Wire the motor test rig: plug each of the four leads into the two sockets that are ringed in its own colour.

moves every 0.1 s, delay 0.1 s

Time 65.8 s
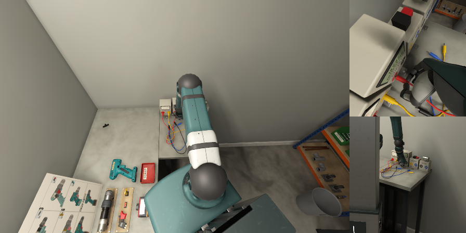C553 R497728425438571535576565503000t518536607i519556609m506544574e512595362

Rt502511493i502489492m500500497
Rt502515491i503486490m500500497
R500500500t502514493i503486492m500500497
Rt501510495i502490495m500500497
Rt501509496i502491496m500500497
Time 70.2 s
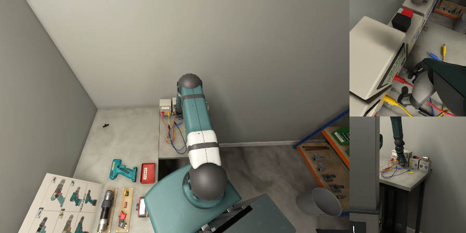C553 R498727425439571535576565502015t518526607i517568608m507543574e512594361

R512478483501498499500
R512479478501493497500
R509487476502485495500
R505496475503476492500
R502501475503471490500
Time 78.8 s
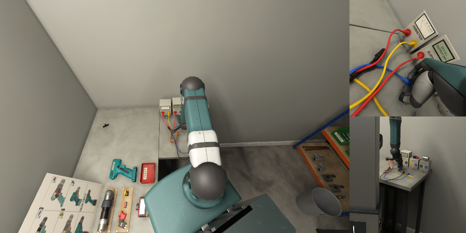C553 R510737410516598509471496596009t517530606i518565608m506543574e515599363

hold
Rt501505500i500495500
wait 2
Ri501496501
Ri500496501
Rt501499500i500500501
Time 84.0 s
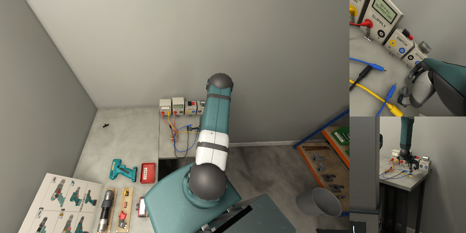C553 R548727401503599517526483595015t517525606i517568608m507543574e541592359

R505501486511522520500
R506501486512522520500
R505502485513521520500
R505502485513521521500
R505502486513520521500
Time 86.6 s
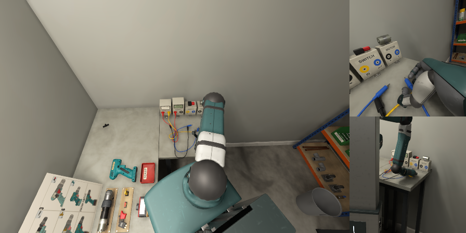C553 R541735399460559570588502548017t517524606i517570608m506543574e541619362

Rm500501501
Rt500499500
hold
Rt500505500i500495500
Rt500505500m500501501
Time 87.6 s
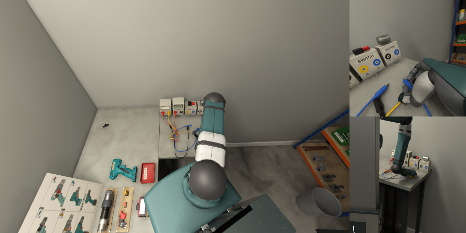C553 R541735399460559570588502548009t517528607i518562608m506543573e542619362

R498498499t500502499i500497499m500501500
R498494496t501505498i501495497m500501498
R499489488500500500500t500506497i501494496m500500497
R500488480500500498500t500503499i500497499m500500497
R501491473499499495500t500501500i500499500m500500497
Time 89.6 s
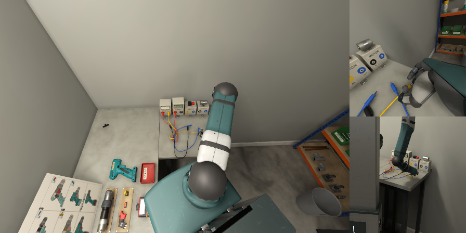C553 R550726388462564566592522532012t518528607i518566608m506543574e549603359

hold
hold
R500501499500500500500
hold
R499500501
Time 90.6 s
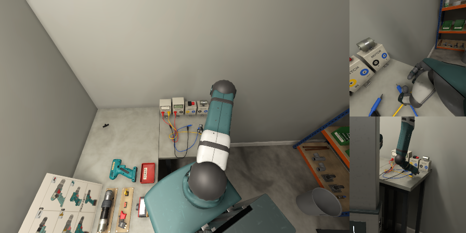C553 R547727395458564564591526533012t518528607i517566608m506543574e546600360

R488515513500496500500
R494515507
R497513503
R496509501500499500500
R492505502500498500500
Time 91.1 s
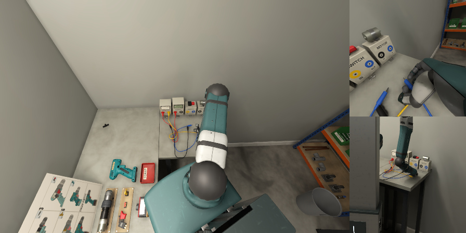C553 R542734399455564562589526537012t518528607i517566608m506543574e542607361

R487503503500497500500
R484503503500496500500
R487503502503495498500
R490504501507495495500
R494505500509494493500
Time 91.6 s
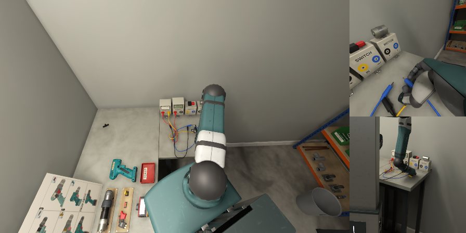C553 R537734400454564561587522543012t518528607i517567608m506543574e539608363

R496505500510494491500
R497505500510495492500
R497504501509496494500
R497503501506498497500m500501500
R497502501502499499500
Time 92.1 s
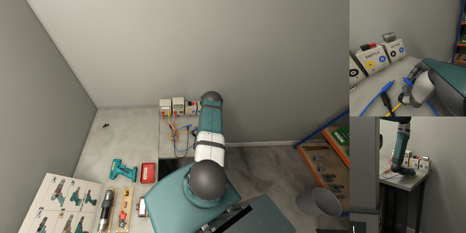C553 R537735400458561567585501552012t518528607i517567608m506543574e539618363

hold
Rt499499500m501501501
hold
hold
R500503502t499502500i500497500
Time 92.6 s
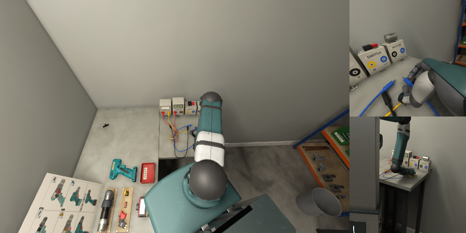C553 R536735401458560567585500553012t518528606i517567608m507544574e538619363

R501503504500500500500t500505500i501495500m500499500
R501503505498498497500i501495500
R500503504495495493500i501495500
R499502502492494491500i500495500
R499501501490493491500t498499499i500499499
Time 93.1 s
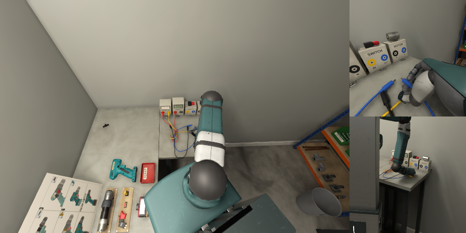C553 R537736401459566563583497556006t520530607i518561608m507543574e538618363

R499501501489492491500t498502498i500497498m500500499
R499501500490492491500t498505498i501495498m500500497
Rt498506498i501494498
R500501500498498498500m500500497
Rt499505498i501495498m500500497
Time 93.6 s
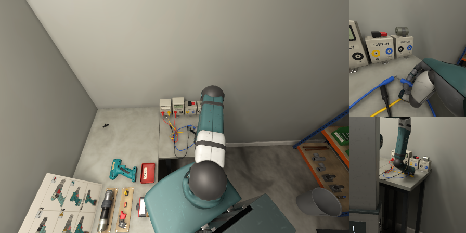C553 R537736401462579548576496565002t520533605i519557607m507543571e538610363

Rm500500497
Rt499505499m500500497
Ri501495498m500500497
Rt499505499m500500497
Rt499505498i501494497m500500497
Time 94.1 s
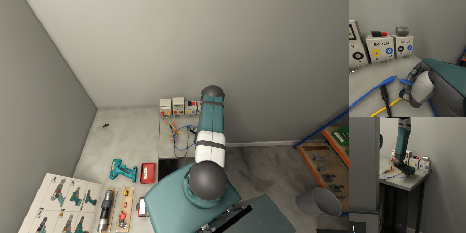C553 R537737401462579548576496565001t519534606i519557608m507543567e538610363

hold
Rm500501498
hold
Rt499506498m500501499
R501499500t499508497i501492496
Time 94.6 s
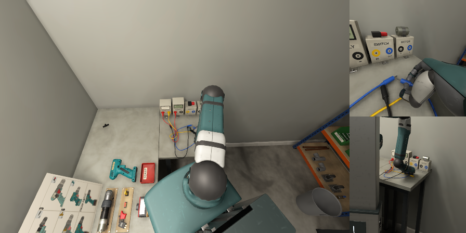C553 R537736401462579548576496565001t519534605i519556608m507544563e538610363

R501496499i501491496
R500491494
R500487487500500500500t500508496i502491495
R500488478500501500500
R499493471
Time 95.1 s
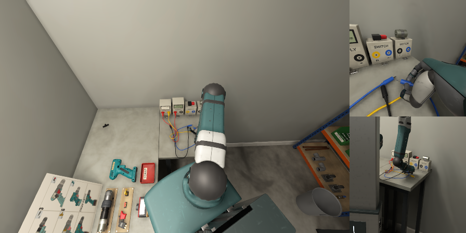C553 R537733397463580548576496565000t518535606i519556608m507545563e539607362

R499498466500502500500
R499501464
R499505466500502500500
R499510468500502500500
R499512475
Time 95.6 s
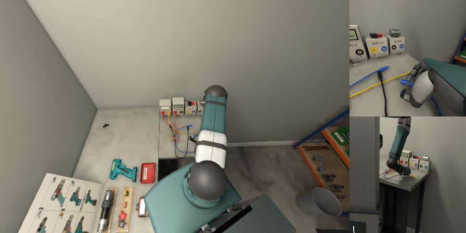C553 R537733380464580549578496563000t518535606i519556608m507545563e541609362

R499511482500501500500
R499507490
R500503496
hold
R500501500
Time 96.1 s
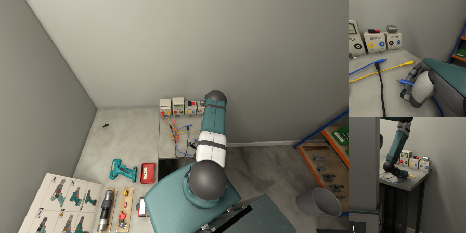C553 R536736374465580550579496562000t518535606i519556608m507545563e543616362

hold
Rt501505498i501494497
Rt500501499i500498499
Rt500498500i500501500
Rt500496501i500504500
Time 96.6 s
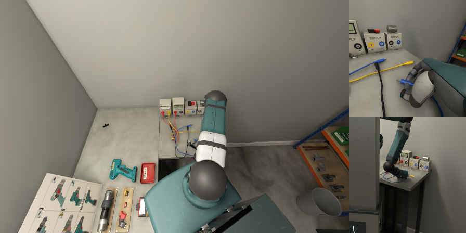C553 R536736374465580549579496562001t518535605i519557609m507545563e542616362

Rt499493501i499508499m500500501
Rt499490502i498511499m500499505
Rt499490502i499507499m500500506
Rt498491501i499502500m499500506
Rm499500506
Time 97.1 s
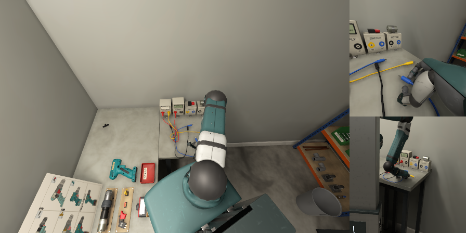C553 R536736374465580549579496562015t518525606i518567607m507544568e542616362

hold
R500500500t498498500m500500503
R500496500
R500491502501501501500t498500500
R499482510503501502500t500504501m500500501
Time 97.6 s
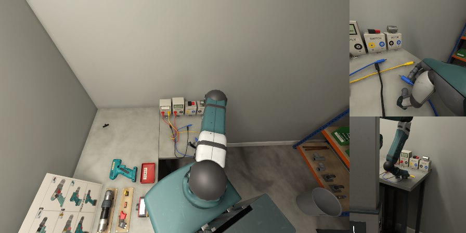C553 R536735374465580549579496562019t516521606i517567608m506544574e542616362

R497478521506502505500t501505500
R494483536510504510500
R492491545513505513500t501503500
R493497540511504511500
R496500528508503508500
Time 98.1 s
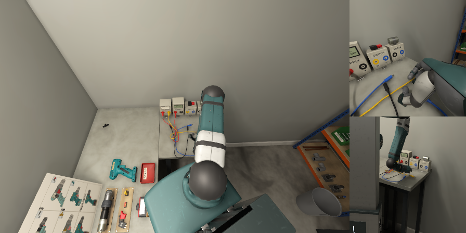C553 R534727390458566563583499556013t517527606i517567608m506544574e538610363

R498501513
R500500504
hold
hold
hold
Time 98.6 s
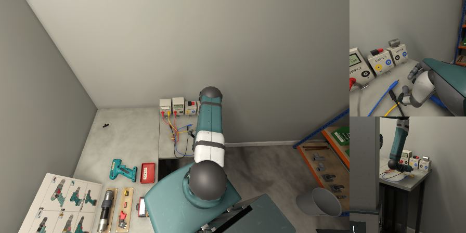C553 R533727395456560567584501555013t517527606i517567608m506544574e536612363

hold
hold
hold
hold
hold
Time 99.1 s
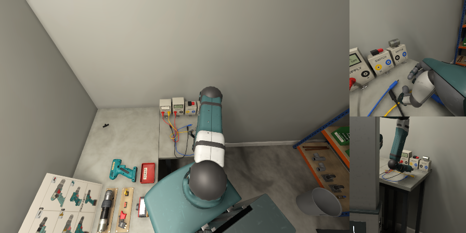C553 R533727395456560566584501555013t517527606i517567608m506544574e536612363

hold
hold
hold
hold
hold
hold
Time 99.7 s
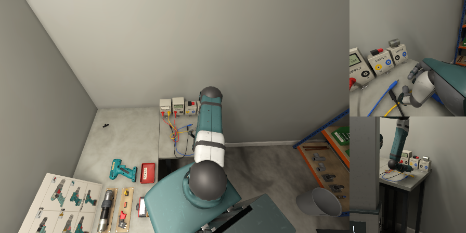C553 R533727395456560566584501555013t517527606i517567608m506544574e536612363

R493501503497500503500
R486502506493500507500
R480503510490500509500
R477504511488500510500
R479507510489500508500
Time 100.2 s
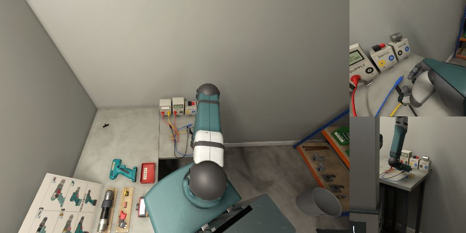C553 R527728398450562560583514554013t517527606i517567608m506544574e533608363

R484510507491500506500
R492512503
R497511502
R500509503
R500506506501499499500
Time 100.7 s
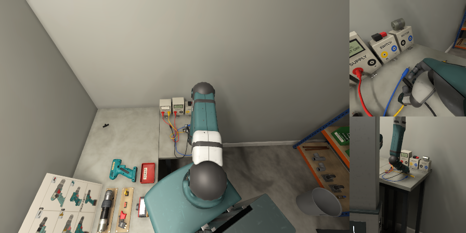C553 R521734400445564554581526552013t517527606i517567608m506544574e527607364

R500504505505497497500
R500504503508496494500
R499504501510495493500
R498505500511495493500
R498504500511496493500
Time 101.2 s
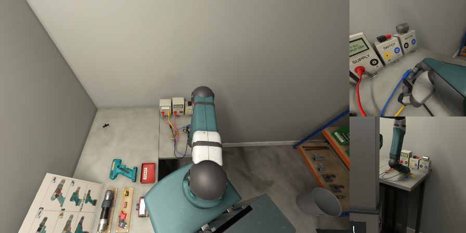C553 R522735402448563558580512559012t517527606i517567608m506543574e528612364

R498504500509497494500
R498503500505498497500m500501501
hold
Rt499500500m500501502
hold
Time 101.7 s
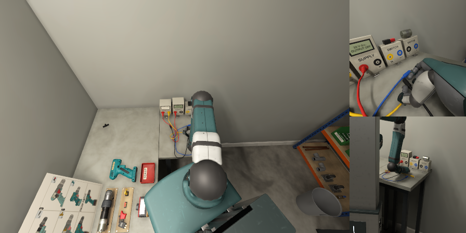C553 R522735402450560562578501563012t518528606i517567608m506544574e528619364

Rt499505500i501495500m500500501
R498501501m501500500
R498501501500499500500i500495500m500500499
R498502501498497496500i500495500
R498502501496495492500i500499500
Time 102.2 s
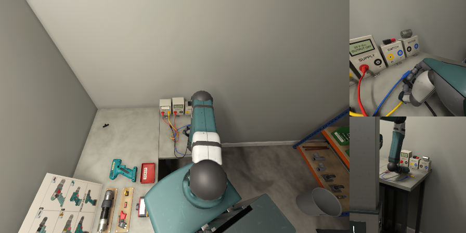C553 R522735402450561561578500563006t518531607i518562608m506544574e528619364

R499501502494493490500t499499499i500498499
R499501502492493489500t499502498i501496498m500500499
R499501501490492489500t499505497i501494497m500500497
R499501500491492490500i501494498m500500497
R500501500495495494500t499505499m500500497
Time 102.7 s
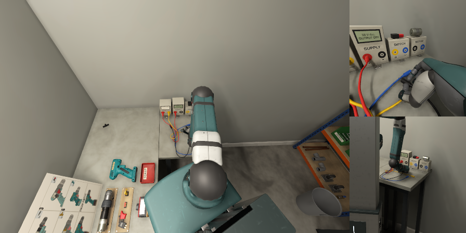C553 R521736402455577546569497572002t520533605i519557606m506543572e528612364

Ri501496499m500500497
Rt499505499m500500497
Ri501495498m500500497
Rm500500497
Rt499505499m500500497
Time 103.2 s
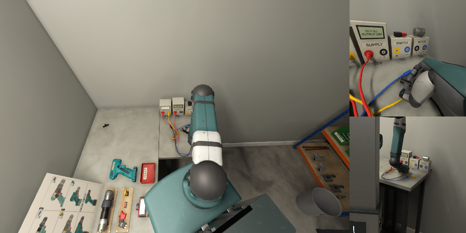C553 R521736402457579543567496574001t520534605i519557607m506543567e528610364

Rm500500497
Rt500511495i502489494m500501499
Rt500519490i503482489
R501500499500500500500t501522486i503479485m500501500
R504500496500501500500m500501499
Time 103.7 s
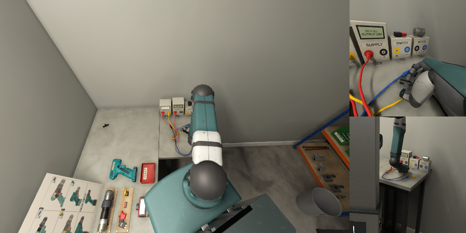C553 R521736402457579543567496574000t519535606i521556608m506544564e528610364

R507498494t503523486i504479484
R508494493500502500500m500500499
R505485496500502501500t503523485
R501475500499502502500t502519488i504481487m500500499
R496466506496504506500t501515491i503485490m500501498
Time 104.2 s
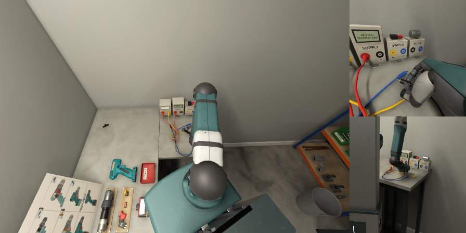C553 R524732399457579544569497572000t518536606i518556609m506545563e530607364

R492460511493507511500t501511494i503488493
R489464514490511516500
R487475516487514519500
R485486518485517520500t502513493i503486492m500499501
R485494519484518519500t502515491i503484490
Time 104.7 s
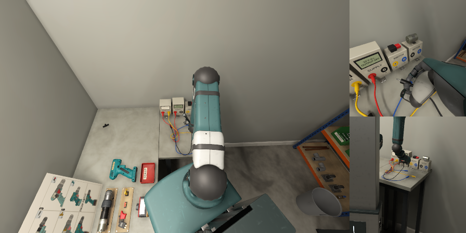C553 R519716406446574540578526557001t518535606i518556609m506546561e526585360

R485500519484519517500t502518489i504483488
R486503519484520515500t502520488i504481486
R486508518485519513500t503522486i504479484
R488514516486518510500t503523485i505478483
R491520512490513507500
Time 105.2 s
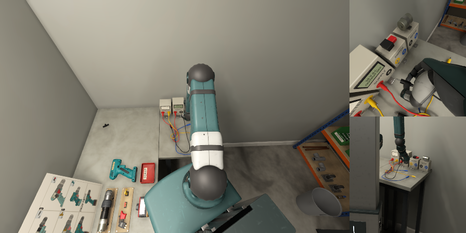C553 R511717415440568541579559518000t517536606i519556609m506545562e521581358

R496523509494507503500
R499521505498503501500
R500515503t503519488i504481486
R501508502500500500500t502515491i503485489m500501499
Rt502511494i503488493
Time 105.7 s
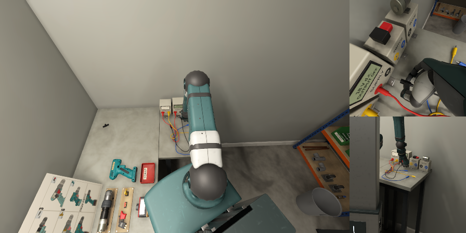C553 R509727419440569542577564506000t518536607i519556609m506545562e518591361

hold
R500500500i503489493
hold
R500500504501501501500
R501499510502503501500i497488492m500499501
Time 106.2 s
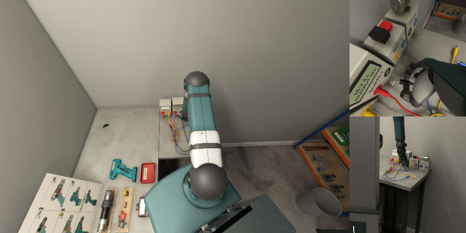C553 R509727419440569541577564505001t517535607i525555609m506546561e519592361

R501499514502505502500
R502499514502506502500
R501499511
R501500505501502501500i502489493
hold
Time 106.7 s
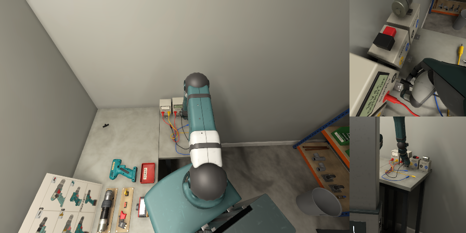C553 R510727425442566548575566502000t518535607i518556609m506545562e519593362

R500500500
hold
hold
R500499500496499499500
R501499500493497499500
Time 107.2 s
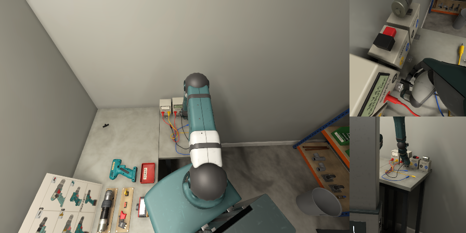C553 R510727425442566548575566502000t518535607i520556609m506545562e519594362

R501499501492497498500
R501500501492497499500
R500500500
hold
hold
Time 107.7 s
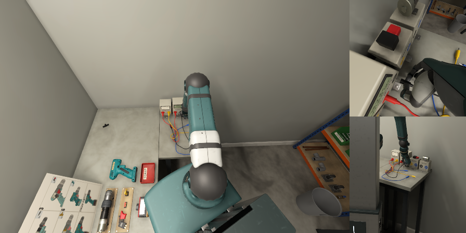C553 R510727425441572538577564497000t518535607i520556609m506545562e519594362

hold
R500500502
R500500503
R500500503
R500499503
R500499503
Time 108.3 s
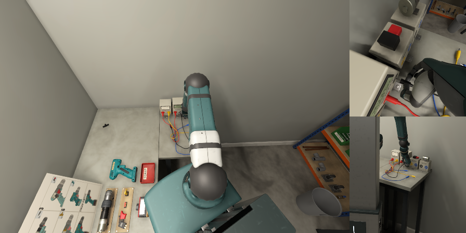C553 R510727426441572538577564497000t518535607i520556609m506545562e519594362

R500500503t503512494
R500500503
R500500503
Rt504514492i502487491
Rt503516490i502485489
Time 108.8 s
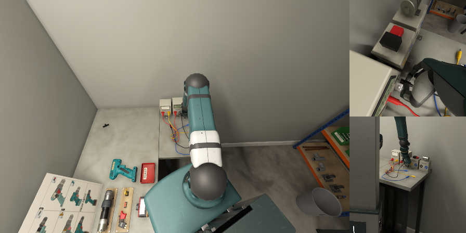C553 R510727427441572538577564497000t518535607i520556609m506545562e519595362

R500500502t504518488i503483488
Rt504520487i504482487
Rt504522485i504480485
R500500502t504523484i505479484
R500500504
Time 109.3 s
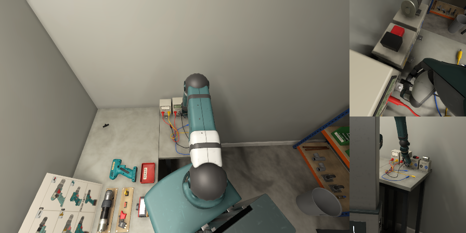C553 R510727428441572538577564497000t518535607i519556609m506545562e519595362

R500499505
R500499506
R500499506500500500500
R500500504
hold
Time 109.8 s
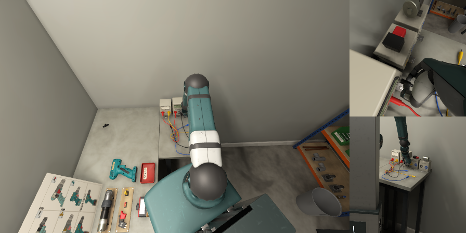C553 R510727429441572537577564497000t518536606i518556609m506545562e519595362

R501500501
R501500500
hold
hold
Rt502512493i502488493
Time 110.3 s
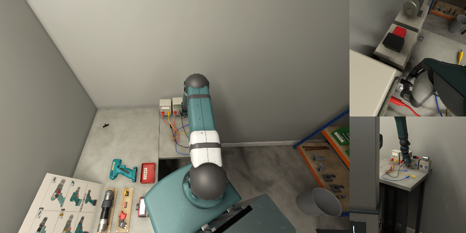C553 R510726429441572538577564498000t518536606i518556609m506545562e519595362

Rt499500500i500499500
R500500501t499498500i498502500
Rt500495501i496504499
Rt500491501i498510499m500499503
Ri498508498m500498507
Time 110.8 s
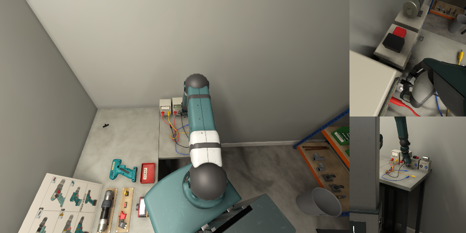C553 R510727429441572538577564497005t517532607i519559609m506545562e519595362

Rt500498499i499504499m500498507
Rm500500506
Rm500501505
Rm500501504
R499501500500498500500
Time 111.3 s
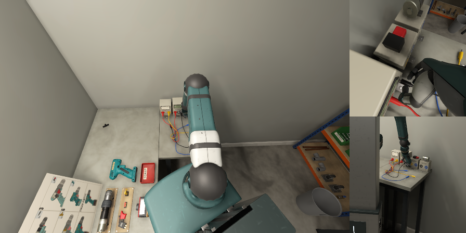C553 R510727429441572538577564497011t517529606i517565608m506543572e519595362

R497503500501495499500
R496504499502494499500m500500501
hold
R499500500
R500499500500500500500
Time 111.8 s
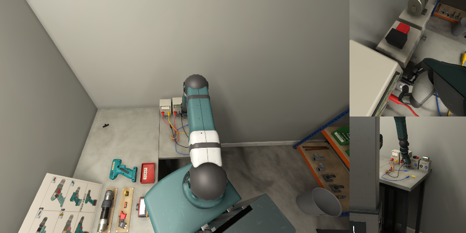C553 R509728428440572535578563503010t517529606i517565608m506543574e518596362

hold
R500500500t500505500i501495500
hold
Ri500495500
Ri500495500
Rt500501500i500495500
